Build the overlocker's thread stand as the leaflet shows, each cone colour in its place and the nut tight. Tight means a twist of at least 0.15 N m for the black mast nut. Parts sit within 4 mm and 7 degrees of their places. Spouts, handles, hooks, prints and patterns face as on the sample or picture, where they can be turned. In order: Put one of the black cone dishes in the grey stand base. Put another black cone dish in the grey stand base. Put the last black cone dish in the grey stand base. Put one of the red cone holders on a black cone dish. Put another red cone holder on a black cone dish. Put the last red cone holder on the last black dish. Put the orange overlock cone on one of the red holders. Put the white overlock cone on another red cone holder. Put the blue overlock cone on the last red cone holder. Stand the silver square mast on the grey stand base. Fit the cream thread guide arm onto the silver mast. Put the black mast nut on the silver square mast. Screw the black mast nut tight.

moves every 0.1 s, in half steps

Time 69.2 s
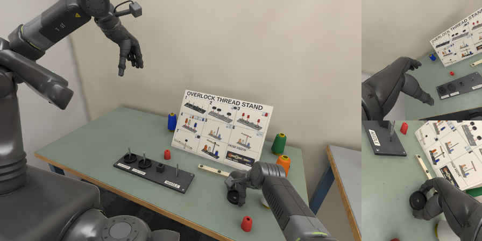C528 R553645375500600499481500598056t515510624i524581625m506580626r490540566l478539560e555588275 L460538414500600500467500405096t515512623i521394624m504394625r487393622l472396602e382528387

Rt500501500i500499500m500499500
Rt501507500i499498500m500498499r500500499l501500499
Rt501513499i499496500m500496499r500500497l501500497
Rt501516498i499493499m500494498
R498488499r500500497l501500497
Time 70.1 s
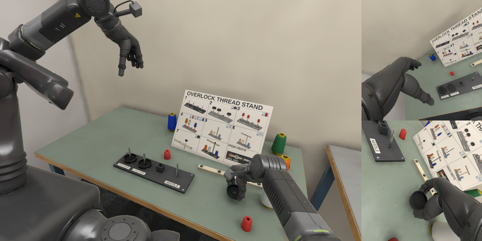C528 R551636376500600500482500598053t515511624i524580625m507579625r490540561l479540554e555588275 L460538414500600500467500405096t515512623i521394624m504394625r487393622l472396602e382528387

R422448533m500492499r500501497l500500498
R407458541
R399464545r500501498l500501499e510496564
R399466545
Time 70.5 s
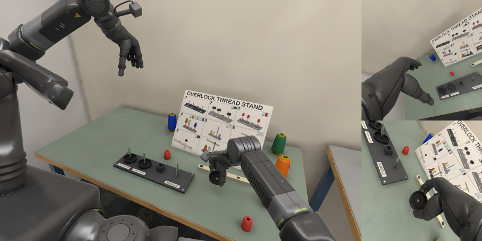C528 R533628384500600500481500598053t515511624i524580625m507579625r490541558l479540552e557588285 L460538414500600500467500405096t515512623i521394624m504394625r487393622l472396602e382529387

R402466544
R399468545r500501499l500501499
R397472544
R405478540
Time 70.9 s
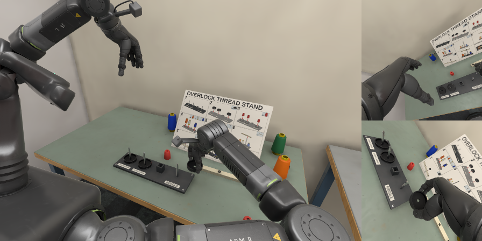C528 R513622393500600499481501598053t515511624i524580625m507579625r490542557l478541551e557586303 L460538414500600500467500405096t515512623i521394624m504394625r487393622l472396602e382529386

R422484533i500492499r499501499
R441492525
R459498516e489492539
R476502509
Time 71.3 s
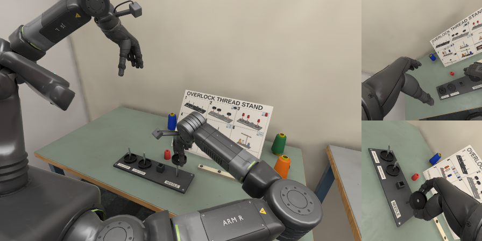C528 R500620399500600499482501598053t515511624i524580625m507579625r490543556l478542551e555585315 L460538414500600500467500405096t515512623i521394624m504394625r487393622l472396602e382529386

R486502504
R494504500
hold
hold
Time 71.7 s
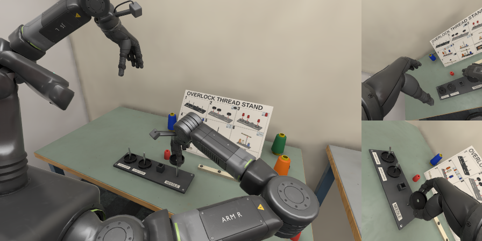C528 R499621399500600500482500598053t515511624i524580625m507579625r490543556l478542551e554585316 L460538414500600500467500405096t515512623i521394624m504394625r487393622l472396602e382529386

hold
R501508498
R501520498
R501532498
R498540499
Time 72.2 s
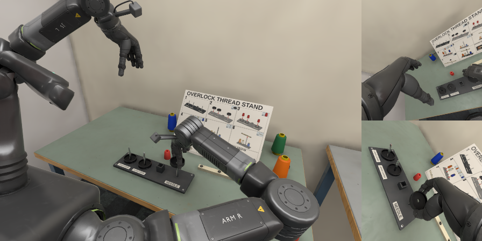C528 R499625399500600499482500598053t515511624i524580625m507579625r490543556l478542551e554587316 L460538414500600500467500405096t515512623i521394624m504394625r487393622l472396602e382529386

R498550499
R496556499
R497554497
R499546497t501512500i499494500m499494499
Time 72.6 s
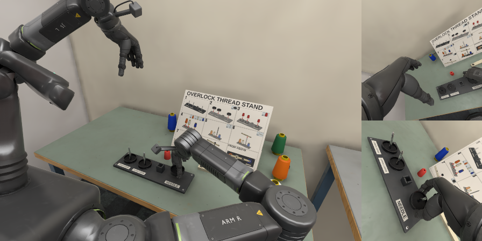C528 R499636399500600499482501598053t515511624i524580625m507579625r490543556l478542551e555592315 L460538414500600500467500405096t515512623i521394624m504394625r487393622l472396602e382529386

R498532499t500504500i500498500m500498500
R498522499t500499500i500501500m500501500
Ri500501500m500501500
R498502499t500499500i500502500m500502500
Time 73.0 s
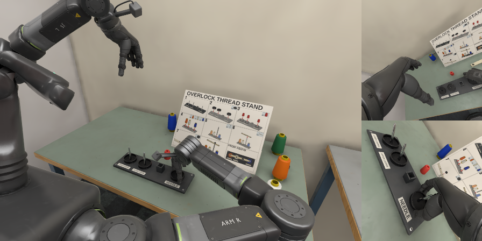C528 R499642399500600500481500598057t514509624i524581625m507581626r490543556l478542551e554594315 L460538414500600500467500405096t515512623i521394624m504394625r487393622l472396602e382529386

Rt500498500i500502500m500502500
Rt500495500i500506500m500507500r500499501l500499501
Rt500494500i500507500m500508500r501497503
Rt500497500r500498506l501498505
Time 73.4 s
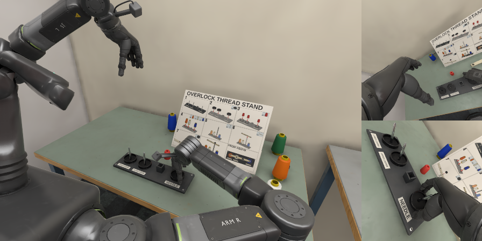C528 R499642399500600500482500598069t514504624i524588626m506588626r490540558l478541552e554594315 L460538414500600500467500405096t515512623i521394624m504394625r487393622l472396602e382529386

Ri499503500m500504500l501499504
R496488499r500500503l501498504
R496472499t501500500m500501500r500500502l500500504e501484503
R498450499500494500500m500499500r500500502
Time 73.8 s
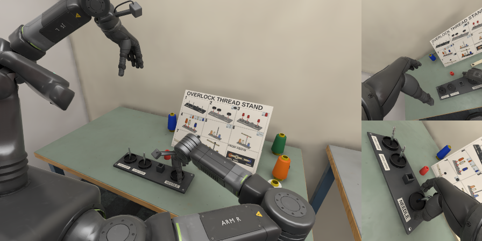C528 R499639399500600500481500598071t515504624i523590626m507590626r490540563l478539558e555593315 L460539414500600500467500405096t515512623i521394624m504394625r487393622l472396602e382529386

R498430499500482500500r500500502l500500502
R496418507500470500500r500500502l501500501
R491418522500464500500r500500502
R482432542500462500500t500506500i500495500m500495500
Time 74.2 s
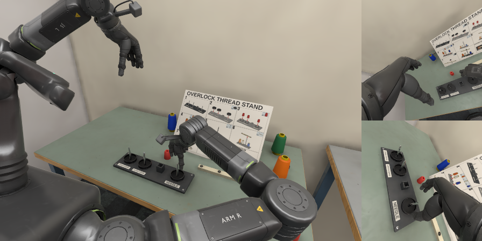C528 R498623402500600500461500592070t515504624i523589626m507589626r490540565l479539559e554587317 L460538414500600500467500405096t515512623i521394624m504394625r487393622l472396602e382529386

R475454563500462500500t500512500i500490500m500489500
R469480574500464500500t500512500i500489500m500488500
R468496580503464499500t500502500i500499500m500499500e464500579
R468512578503464499500t500508499i500496500m500496499r500500499l500500499
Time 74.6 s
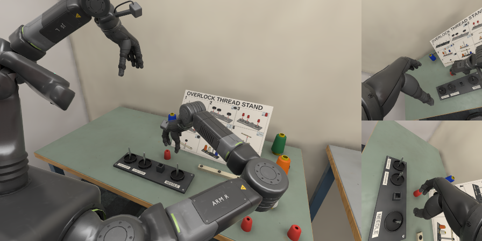C528 R492620418500600500438500579051t515514624i523581626m507580626r490540566l479539559e548586332 L460539414500600500467500405096t515512623i521394624m504394625r487393622l472396602e382529386

R470520579502464501500t500502500i500496500m500497500r500500501l500500501
R473530569502464501500t500499500i500499500m500499500
R478540556503468499500t500508499i500495499m500495499r500500499l500500499
R484540537503474499500t500501500i500499500m500499500r500501500l500500499
